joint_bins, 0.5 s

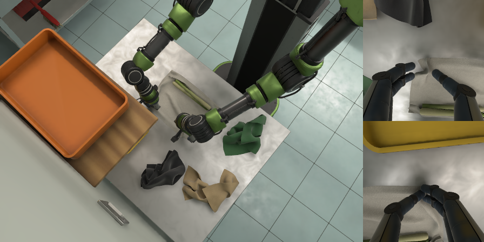R joints 6 7 64 39 -78 73, 472 -198 841, 0 -3 -100, 0 -100 3, 0, tips 0 -6 145, 12 3 146, -12 4 147. L joints -21 10 65 40 -66 95, 471 4 867, 0 2 -100, -4 -100 -2, 34, tips 0 26 146, 12 -25 147, -12 -25 147. Torso joints 842. Base. Camera 729 210 2141, -21 -19 -96, -66 75 0

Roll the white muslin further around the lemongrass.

128 128 128 128 128 128 0 128 128 128 128 128 128 128 128 128 128 129 126 128 130 129 69 128 128 128 128 128 128 128 128 128 128 128 128 128
